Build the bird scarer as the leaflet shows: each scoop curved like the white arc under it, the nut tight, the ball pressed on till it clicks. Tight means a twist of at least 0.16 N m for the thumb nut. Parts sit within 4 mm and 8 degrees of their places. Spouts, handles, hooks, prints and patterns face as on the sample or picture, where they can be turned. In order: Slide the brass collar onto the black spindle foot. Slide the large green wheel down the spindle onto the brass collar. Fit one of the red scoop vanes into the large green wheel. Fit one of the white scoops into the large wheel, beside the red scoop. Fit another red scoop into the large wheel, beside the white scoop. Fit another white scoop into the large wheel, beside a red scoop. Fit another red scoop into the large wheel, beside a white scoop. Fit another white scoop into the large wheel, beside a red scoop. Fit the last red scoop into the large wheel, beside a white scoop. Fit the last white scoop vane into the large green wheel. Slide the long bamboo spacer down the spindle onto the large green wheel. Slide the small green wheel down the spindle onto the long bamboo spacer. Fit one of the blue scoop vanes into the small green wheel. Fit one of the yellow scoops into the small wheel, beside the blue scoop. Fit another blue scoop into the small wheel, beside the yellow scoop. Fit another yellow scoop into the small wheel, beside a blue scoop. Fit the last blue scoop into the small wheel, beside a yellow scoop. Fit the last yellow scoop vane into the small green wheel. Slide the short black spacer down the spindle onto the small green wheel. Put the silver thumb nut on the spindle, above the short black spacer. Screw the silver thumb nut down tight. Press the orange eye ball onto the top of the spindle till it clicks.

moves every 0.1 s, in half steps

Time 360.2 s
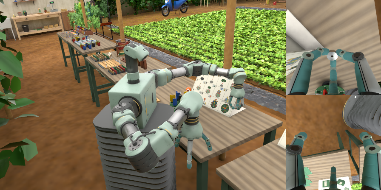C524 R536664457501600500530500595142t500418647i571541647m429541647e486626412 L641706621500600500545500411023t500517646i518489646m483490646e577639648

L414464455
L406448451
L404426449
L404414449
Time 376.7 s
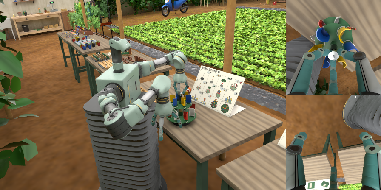C524 R512664506501600499530500595142t500418647i571541647m429541647e462626461 L549677633499600500600501508023t500520646i516490646m484490646e550632701

L500494500499640498500
L500494500499640498500
L502494499500640500500
L500494500500640500500
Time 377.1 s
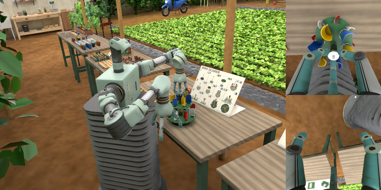C524 R512664506501600500530500595142t500418647i571541647m429541647e462626461 L549677633499600501574501433023t500520646i515489646m484490646e549628702

L499494498500640500500
L499494498497640499500i483514489
L499494498497640499500
L499494498498640501500
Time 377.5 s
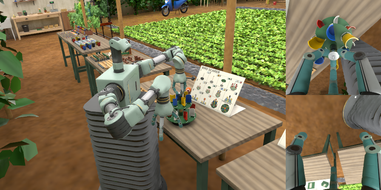C524 R512664506501600499530500595142t500418647i571541647m429541647e462626461 L549677633500600500502500400023t500520646i515490646m484490646e548625703

L499494498500640500500
L499494498500640500500
L499494496499640498500
L497494497500640500500i484515489
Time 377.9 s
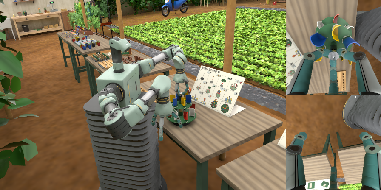C524 R512664506501600499530500595142t500418647i571541647m429541647e462626461 L549677633500600500429500429022t500520646i515490646m483491646e547622703

L497494499500640500500
L497494499500640500500
L497494499498640501500
L496494499500640500500t499485493i486513491m517511490
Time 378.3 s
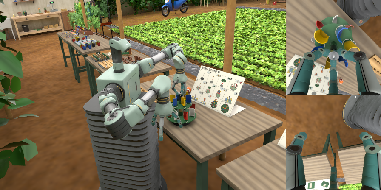C524 R512664506501600500530500595142t500418647i571541647m429541647e462626461 L549677633500600500400500503023t500520646i515490646m483491646e546619703

L496494499500640500500t499484492i484514489m519512488
L496494499500634500500t500487495i488511493m515510492
L497494499500596500500t500496499i496504498m505503498
L498494501500552500500t500501500i501500500m499500500
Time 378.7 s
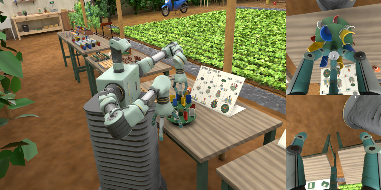C524 R512664506501600500530500595142t500418647i571541647m429541647e462626461 L549677633500600500425500566024t500521647i516490647m483491647e546616703

Lt500502500i502499500m498499500
Lt500503499i503498499m498498499
Lt500503499i503498499m497498499
Li502499500
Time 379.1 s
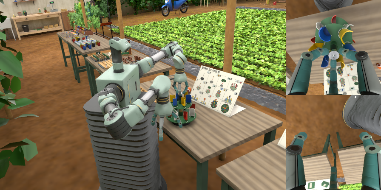C524 R512664506501600500530500595142t500418647i571541647m429541647e462626461 L549677633500600500428500569031t500525646i519488646m480489646e546616703

Lt500501500i503499500m497498500
L498498501500492500500
L496498501500456500500i502499500
L496498501500412500500
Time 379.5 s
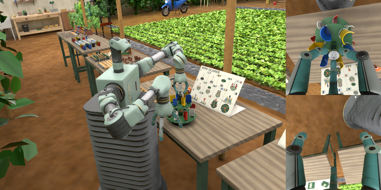C524 R512664506501600500530500595142t500418647i571541647m429541647e462626461 L549677633500600500420500560035t500525646i521487646m478487646e546616703

L498498501500378500500
L498498501500366500500
L498498501500362500500
L498498501500362500500
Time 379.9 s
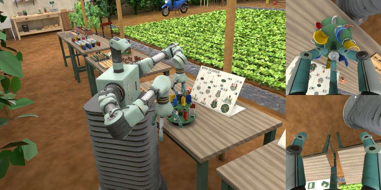C524 R512664506501600500530500595142t500418647i571541647m429541647e462626461 L549677633500600500401500487035t500525646i522487646m478487646e547619703

L498498501500362500500
L498498501500362500500e504510499
L499498503500362500500
L499498503500362500500
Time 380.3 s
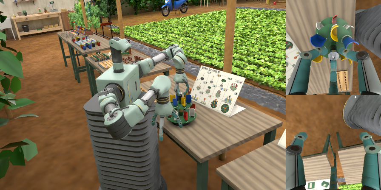C524 R512664506501600500530500595142t500418647i571541647m429541647e462626461 L549677633500600500441500420035t500525646i522487646m478487646e547621703

L498498501500362500500
L498498501500362500500
L498498501500362500500
L498498501502362499500
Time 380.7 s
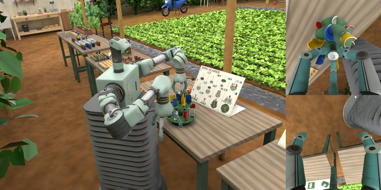C524 R512664506501600500530500595142t500418647i571541647m429541647e462626461 L549677633499600500517500401035t500525646i522487646m478487646e548624703

L496498501502362499500
L496498501502362499500
L498498501499364498500
L498498501499364498500
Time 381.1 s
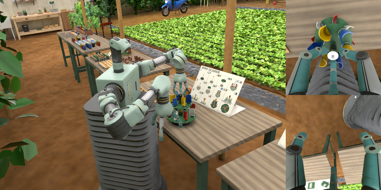C524 R512664506501600500530500595142t500418647i571541647m429541647e462626461 L549677633500600500582500443035t500525646i522487646m478487646e549628702

L498498501500362500500
L498498501500362500500
L498498501500362500500
L498498501500362500500
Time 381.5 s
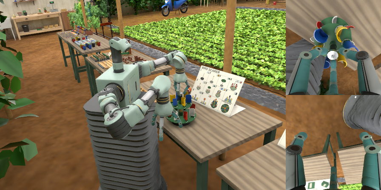C524 R512664506501600500530500595142t500418647i571541647m429541647e462626461 L549677633500600500598500520035t500525646i522487646m478487646e550632701

L496498501500362500500
L496498501500362500500
L498498501500362500500
L498498501500362500500
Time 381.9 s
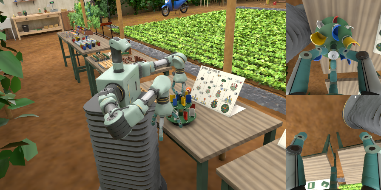C524 R512664506501600500530500595142t500418647i571541647m429541647e462626461 L549677633500600500554500584035t500525646i522487646m478487646e550637700

L498498501500362500500
L498498501500362500500
L498498501500362500500
L498498501500368500500t500497500i498502500m503501500
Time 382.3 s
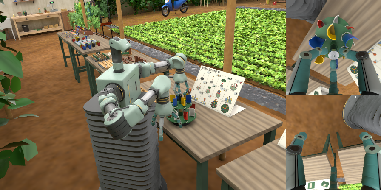C524 R512664506501600500530500595142t500418647i571541647m429541647e462626461 L549677633500600500476500597035t500525646i522487646m478487646e551642698

L498498501500398500500t500496500i497502500m504502500
L498498501500434500500t500496500
L498496501500468500500t500501500i497502500m504502500
Li497502500m504502500
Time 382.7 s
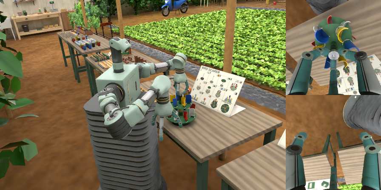C524 R512664506501600500530500595142t500418647i571541647m429541647e462626461 L549677633500600500441500581028t500523647i519489646m482489646e552645697

Li497502500m504502500
L499498503t500499500i501500500m500501500
Lt500493498i493504497m507504496
Lt500487495i485508492m515508492
L496498501500514500500t500484493i480511488m520511488
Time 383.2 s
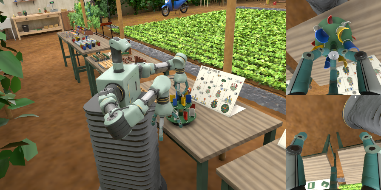C524 R512664506501600500530500595142t500418647i571541647m429541647e462626461 L549677633500600500441500581024t500521646i517490646m484490646e552645697

L496498501500554500500
L496496499500596500500
L496496499500626500500i482511490
L494496500500638500500t500487494
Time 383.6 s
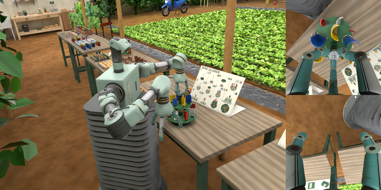C524 R512664506501600500530500595142t500418647i571541647m429541647e462626461 L549677633500600500480500598023t500521646i516491645m484491646e552642698

L494496500500640500500i482510490
L494496500500640500500
L494496500498640501500
L492496502498640501500
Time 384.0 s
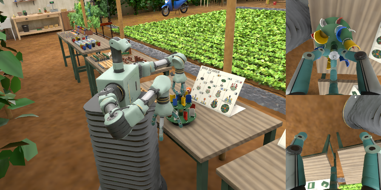C524 R512664506501600500530500595142t500418647i571541647m429541647e462626461 L548677633500600501558500582023t500521646i516491645m483491646e551636700

L492496502498640501500
L492496502500640500500
L494496502500640500500
L494496502500640500500
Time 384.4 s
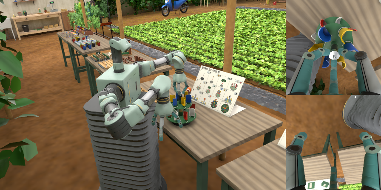C524 R512664506500600499530500595142t500418647i571541647m429541647e462626461 L548677633500600500599500514023t500522646i516491645m484492646e549632702

L495496504500640500500
L495496504500640500500
L495496504500640500500t500484493i483509491m519508490
L495496504500640500500
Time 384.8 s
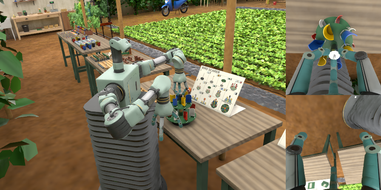C524 R512664506501600500530500595142t500418647i571541647m429541647e462626461 L548677633500600500578500438023t500522646i516492646m484492646e548628703

L495496504500640500500
L495496504501640502500
L497496503501640502500i481509490m516509491
L497496503500640500500
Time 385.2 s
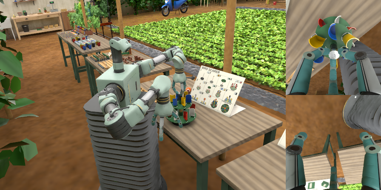C524 R512664506501600500530500595142t500418647i571541647m429541647e462626461 L549677634500600500508500400023t500522646i518492646m486491645e547624704

L497496503500640500500
L497496503500640500500
L499496503502640499500
L498496501502640499500t500485493i480509489m516511490
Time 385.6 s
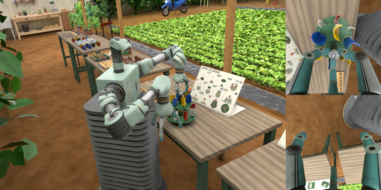C524 R512664506501600500530500595142t500418647i571541647m429541647e462626461 L549677633500600500433500425023t500521646i518491646m485491646e546622704

L498496501500640500500
L498496501501640502500
L498496501501640502500
L496496501502640499500
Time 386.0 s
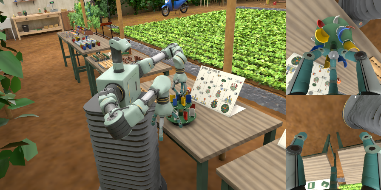C524 R512664506501600500530500595142t500418647i571541647m429541647e462626461 L549677633500600500400500497023t500521646i517490646m485491646e546619704

L496496499500640500500
L496496499500626500500t500490496i487507493m511507494
L496496501500586500500t500498499i497502499m503502499
Lt500502500i501500500m500499500
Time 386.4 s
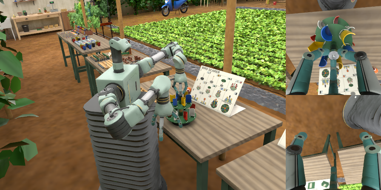C524 R512664506501600500530500595142t500418647i571541647m429541647e462626461 L549677633500600500424500565024t500521646i517490646m483490646e546617703

Lt500503500i503499500m499499500
Lt500503500i503499500m499499499
hold
Lt500499500
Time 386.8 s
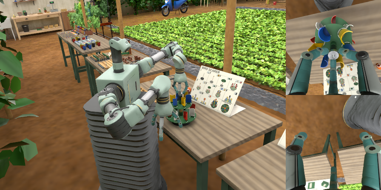C524 R512664506501600500530500595142t500418647i571541647m429541647e462626461 L549677633500600500427500569030t500524646i520488647m482489646e545616703

Lt500499500
L498498501500488500500
L499498503500448500500
L499498503500404500500
L499498504500374500500
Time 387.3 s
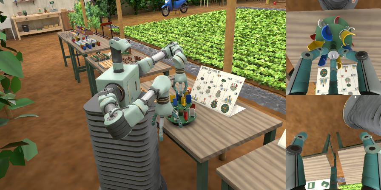C524 R512664506501600500530500595142t500418647i571541647m429541647e462626461 L549677633500600500413500550030t500523646i520488647m482489646e546617703

L497498505500364500500
L497498505500364500500e502510499
L497498503500362500500i501499500m497499501
L497498503500362500500t500501500
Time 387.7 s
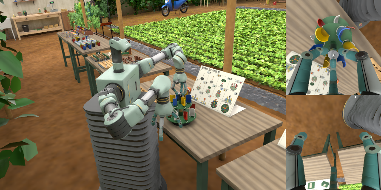C524 R512664506501600500530500595142t500418647i571541647m429541647e462626461 L549677634500600500404500473030t500523646i521488647m481489646e546619704

L495498504500362500500i501499500
L495498504500362500500t500501501m498499500
L494498502500362500500
L494498502500362500500
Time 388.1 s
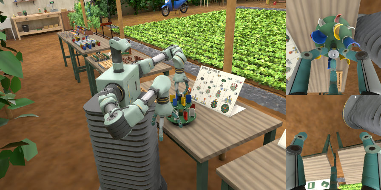C524 R512664506501600500530500595142t500418647i571541647m429541647e462626461 L549677634500600500452500412034t500525647i522487647m479488646e546622704

L494498500500362500500
L494498500500362500500t500501500
L496498499502362499500
L496498499502362499500
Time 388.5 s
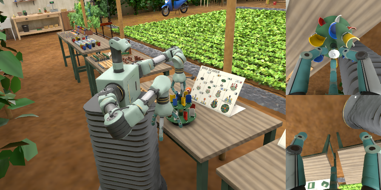C524 R512664506501600500530500595142t500418647i571541647m429541647e462626461 L548677634500600500530500405035t500526647i522487647m478487646e547626704

L496498499500362500500
L497498497500362500500
L497498497500362500500t500499499
L497498499500362500500t500498499
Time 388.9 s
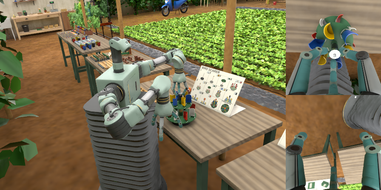C524 R512664506501600500530500595142t500418647i571541647m429541647e462626461 L548677633500600500590500456035t500526647i522487647m478487646e549630702

L497498499500362500500
L499498498500362500500t500499500
L499498498500364500500
L499498498502362499500t500499500
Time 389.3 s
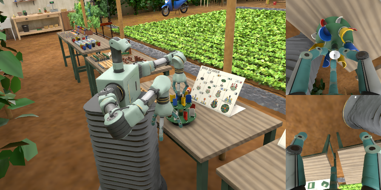C524 R512664506501600500530500595142t500418647i571541647m429541647e462626461 L548677633500600500594500533035t500526646i522487647m478487646e550634701

L499498498502362499500
L500498500500362500500
L502498499500362500500
L503498501500362500500
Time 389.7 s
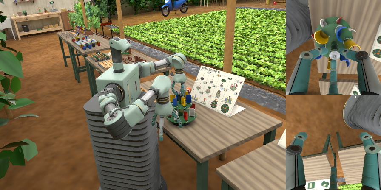C524 R512664506501600500530500595142t500418647i571541647m429541647e462626461 L548677633500600500541500591035t500525647i522487647m478487646e551638699

L501498502500362500500
L501498502500362500500
L501498502500374500500t500495500i496503500m504502500
L499500504500404500500
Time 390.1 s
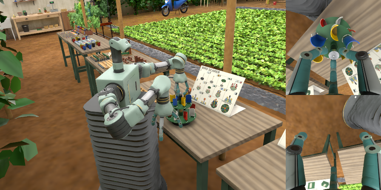C524 R512664506501600500530500595142t500418647i571541647m429541647e462626461 L549677633500600500464500593033t500524646i521488647m479488646e552643698

L497502505500440500500t500495500i496503500m504502500
Lt500501500i495503500m504502500
Lt500501500i499500500m504503500
Lt500495498i493504497m506504497
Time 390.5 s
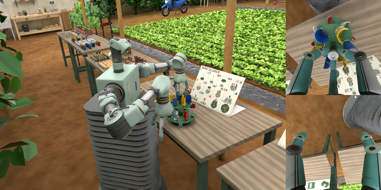C524 R512664506501600500530500595142t500418647i571541647m429541647e462626461 L549677633500600500441500581027t500522647i518490647m482489647e552645697

Lt500488495i487507492m512507493
Lt500487495i485508492m514508492
hold
Lm514508493
L497496503i485508492m515508492
Lt500489495
Lt500488495i484509492
